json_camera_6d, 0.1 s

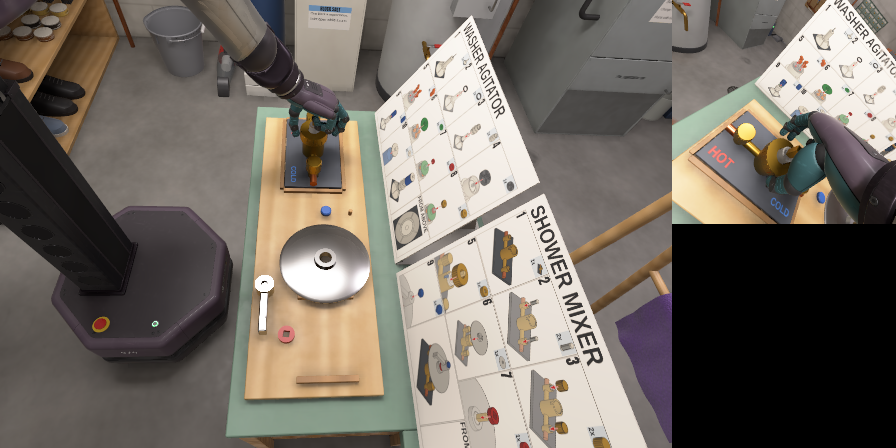R -43 -198 811, -9 53 84, 97 -14 19, 67, tips 15 6 124, 24 88 126, 6 88 125, -10 40 66, -21 39 59. Base. Camera 668, 9 -53 -84
{"arm": {"position": [-0.043, -0.198, 0.811], "rotation": [-0.219, -0.834, 0.506, 0.972, -0.139, 0.190], "gripper": 0.067, "thumb": [0.015, 0.006, 0.124], "index": [0.024, 0.088, 0.126], "middle": [0.006, 0.088, 0.125], "ring": [-0.010, 0.040, 0.066], "little": [-0.021, 0.039, 0.059]}, "base": [0.000, 0.000, 0.000]}

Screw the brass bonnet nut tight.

{"arm": {"position": [-0.044, -0.197, 0.809], "rotation": [-0.773, -0.570, 0.277, 0.628, -0.628, 0.460], "gripper": 0.067, "thumb": [0.015, 0.005, 0.125], "index": [0.024, 0.088, 0.125], "middle": [0.006, 0.088, 0.126], "ring": [-0.010, 0.040, 0.066], "little": [-0.022, 0.040, 0.059]}, "base": [0.000, 0.000, 0.000]}
